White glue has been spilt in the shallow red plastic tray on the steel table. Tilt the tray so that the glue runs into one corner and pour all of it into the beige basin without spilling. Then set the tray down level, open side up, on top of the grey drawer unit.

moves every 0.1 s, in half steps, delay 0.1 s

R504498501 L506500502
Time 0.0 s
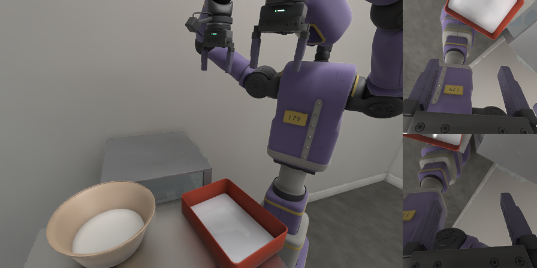C523 R512513395500600501418500558068e506492444 L535506348500600500418500558068e589476352

R504500500
R502502494499498502500
R497504486499494502500
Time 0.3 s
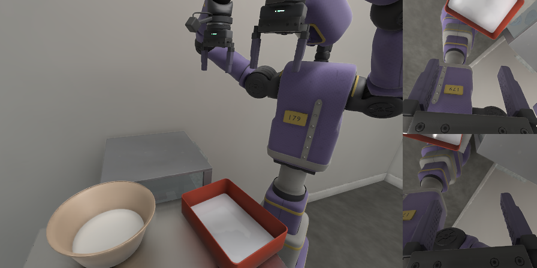C523 R512513395500600501418500558068e506492444 L535506348500600500418500558068e589476352

R492510477499490502500 L504500500
R486516469501486503500e487504473
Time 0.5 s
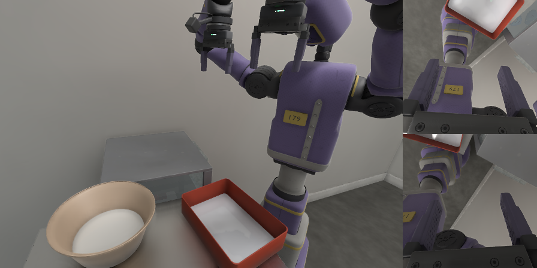C523 R511513394500600501417499556068e506492443 L535506348500600500418500558068e589476352

R484522459500482504500e484508464
R480530452499478504500e485510462
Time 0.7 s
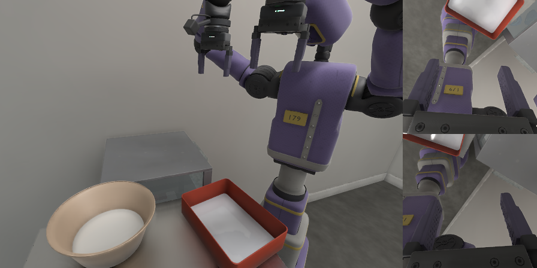C523 R509515390499600501414499552068e505492440 L535506348500600500418500558068e589476352

R479538445499474504500e482514457
R479548438498470506500e480520452
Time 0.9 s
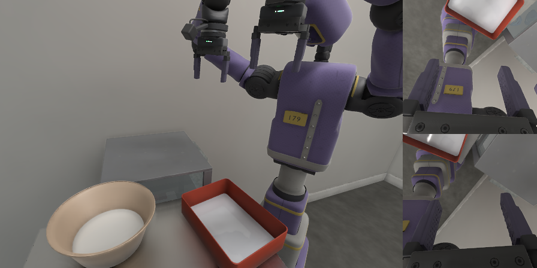C523 R506519385498600501410498544068e503493436 L535506348500600500418500558068e589477352

R478558434499468504500e480528447
R481566433497464503500e480536447
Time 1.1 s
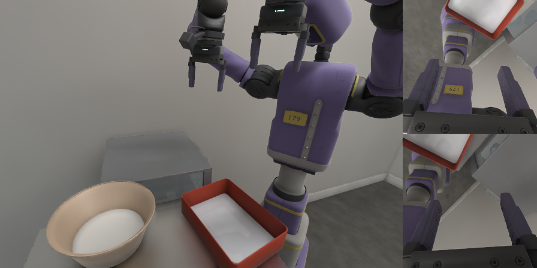C523 R504524378496600500406496534068e501495431 L535506348500600500418500558068e589477352

R484576431497462503500e480546445
R487586435497460501500e483552449
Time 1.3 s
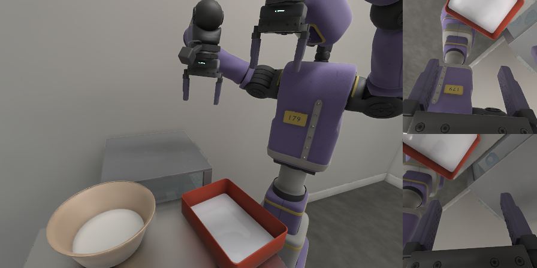C523 R501531370496600499402496521068e499499425 L535506348500600500418500558068e589477352

R494594438496458500500e486560452
R500598444494460500500e490568453
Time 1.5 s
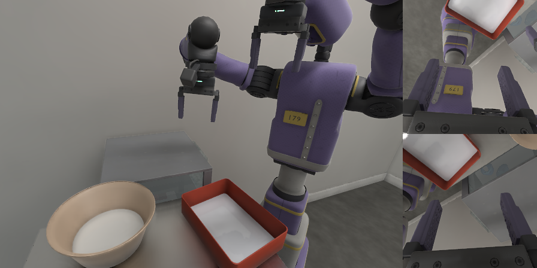C523 R499541363496600498400496506068e497504419 L535506348500600500418500558068e589476352

R504602452494460498500e493572463
R509604461494462498500e500574468
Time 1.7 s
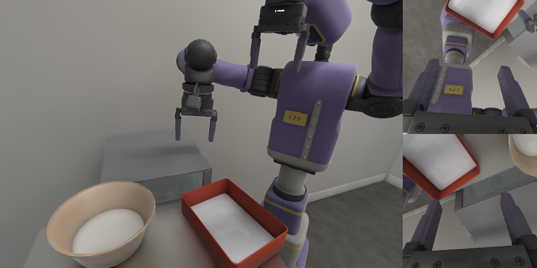C523 R499552356497600496401497490068e496511414 L535506348500600500418500558068e589476352

R514604469494466498500e504576474
R518598477494470498500e508574479
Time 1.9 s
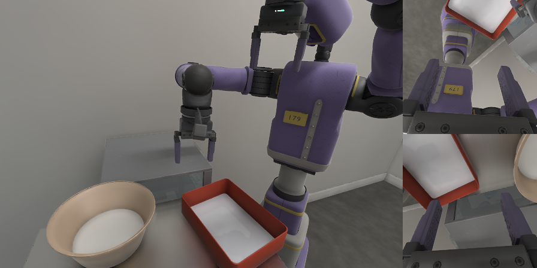C523 R499564352499600494403498475068e496519411 L535506348500600500418500558068e589476352

R521590485495472496500e511566487
R520582493495476496500e513560490
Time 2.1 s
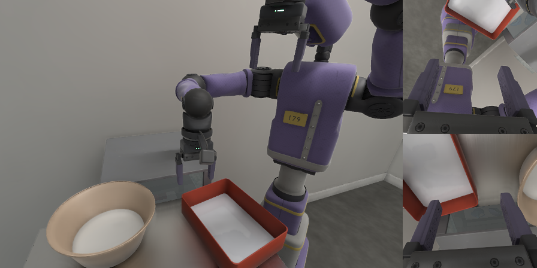C523 R501575349501600493407499464068e497528409 L535506348500600500418500558068e589476352

R518570498494480498500e512552496
R517558500496484499500e513546499
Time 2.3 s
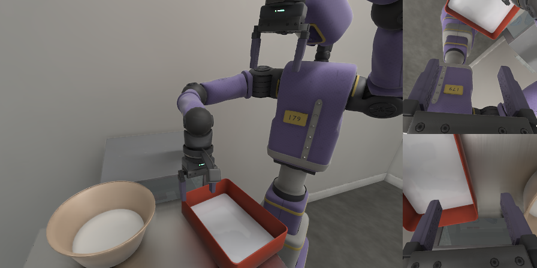C523 R503585348504600491410500456068e498534408 L535506348500600500418500558068e589476352

R516544502498488499500
R512528502498494499500
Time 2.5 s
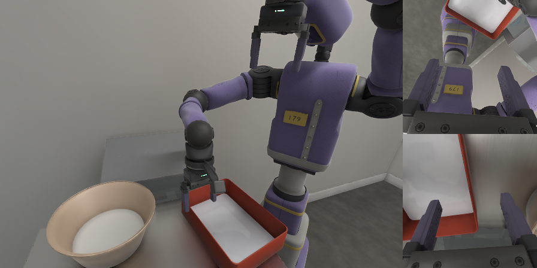C523 R504592348506599490414500450068e499539408 L535506348500600500418500558068e589476352

R507512503498496499500
hold
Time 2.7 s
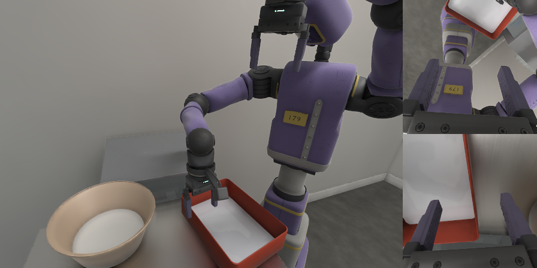C523 R505595348506599490415500447068e500541408 L535506348500600500418500558068e589476352

R504500501
hold
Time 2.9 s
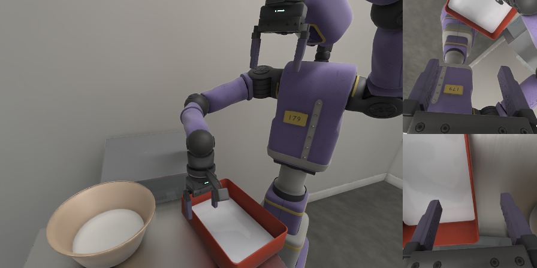C523 R506596348507599489416500447068e500541409 L535506348500600500418500558068e589476352

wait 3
R506496502
hold
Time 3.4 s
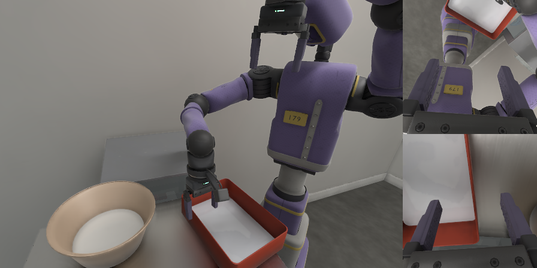C523 R506596348507599490415500447068e500541409 L535506348500600500418500558068e589476352

R504496501
hold
